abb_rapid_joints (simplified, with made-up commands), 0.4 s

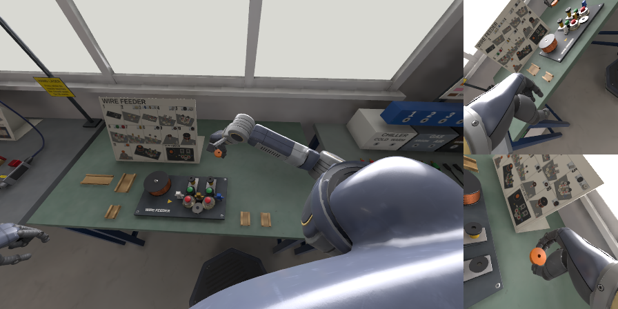R joints 55 55 -82 104 40 -72 28, 511 -171 106, -1 0 -100, 97 25 -1, 34, tips 15 23 124, 24 72 125, 7 71 125, -11 42 56, -22 42 51. L joints 88 57 -62 83 87 -94 -64, 400 438 131, 1 -1 -100, -62 78 -1, 17, tips 15 -24 125, 16 -69 126, 7 -43 74, -10 -41 66, -22 -39 59. Torso joints 630. Base. Head -26 52. Camera 101 -32 635, 56 -27 -78, -44 -90 0
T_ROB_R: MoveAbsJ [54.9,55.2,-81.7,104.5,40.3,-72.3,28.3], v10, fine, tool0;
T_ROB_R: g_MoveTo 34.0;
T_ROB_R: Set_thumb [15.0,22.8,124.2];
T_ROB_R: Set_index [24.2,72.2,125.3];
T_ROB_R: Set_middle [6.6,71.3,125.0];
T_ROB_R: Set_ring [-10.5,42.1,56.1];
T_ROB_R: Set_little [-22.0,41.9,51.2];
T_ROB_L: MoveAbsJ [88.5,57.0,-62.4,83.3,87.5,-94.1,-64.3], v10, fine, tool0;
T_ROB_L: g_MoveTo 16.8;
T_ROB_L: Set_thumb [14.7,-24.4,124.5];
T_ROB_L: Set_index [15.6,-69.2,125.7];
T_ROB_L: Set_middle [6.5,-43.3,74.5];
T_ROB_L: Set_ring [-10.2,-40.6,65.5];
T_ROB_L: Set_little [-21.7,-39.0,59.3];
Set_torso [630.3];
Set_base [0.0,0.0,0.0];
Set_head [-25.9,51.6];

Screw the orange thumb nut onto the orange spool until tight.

T_ROB_R: MoveAbsJ [39.8,57.7,-80.5,98.8,45.2,-68.1,23.1], v300, fine, tool0;
T_ROB_R: g_MoveTo 19.3;
T_ROB_R: Set_thumb [17.0,42.2,119.7];
T_ROB_R: Set_index [22.8,61.3,123.1];
T_ROB_R: Set_middle [6.3,62.4,122.4];
T_ROB_R: Set_ring [-10.7,42.4,55.7];
T_ROB_R: Set_little [-21.2,41.1,52.0];
T_ROB_L: MoveAbsJ [88.5,57.0,-62.4,83.2,87.5,-94.1,-64.4], v10, fine, tool0;
T_ROB_L: g_MoveTo 16.3;
T_ROB_L: Set_thumb [14.8,-24.6,124.5];
T_ROB_L: Set_index [15.5,-69.0,125.6];
T_ROB_L: Set_middle [6.5,-43.3,74.7];
T_ROB_L: Set_ring [-10.3,-40.6,65.7];
T_ROB_L: Set_little [-21.5,-39.0,59.3];
Set_base [0.0,-0.1,0.0];
Set_head [-25.8,51.6];
